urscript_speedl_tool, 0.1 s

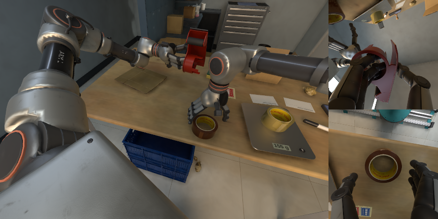R 174 417 362, 0 100 0, -100 0 7, 123, tips 0 -71 144, 23 69 146, 0 69 146, -23 69 146. L 114 264 568, 87 1 -49, 45 -42 79, 16, tips 0 35 144, 23 -10 147, 0 1 144, -23 -9 147. Base. Camera 495, 0 71 70, 100 0 0

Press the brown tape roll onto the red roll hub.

speedl(in_tool([0.000, 0.000, 0.000, 0.00, 0.00, 0.00]), a=5) # right
rq_move(8) # right
set_thumb([0.000, 0.000, 0.000]) # right
set_index([0.000, 0.000, 0.000]) # right
set_middle([0.000, 0.000, 0.000]) # right
set_ring([0.000, 0.000, 0.000]) # right
speedl(in_tool([0.000, 0.000, 0.000, 0.00, 0.00, 0.00]), a=5) # left
rq_move(252) # left
set_thumb([0.000, 0.000, 0.000]) # left
set_index([0.000, 0.000, 0.000]) # left
set_middle([0.000, 0.000, 0.000]) # left
set_ring([0.000, 0.000, 0.000]) # left
set_base([0.000, 0.000, 0.00])
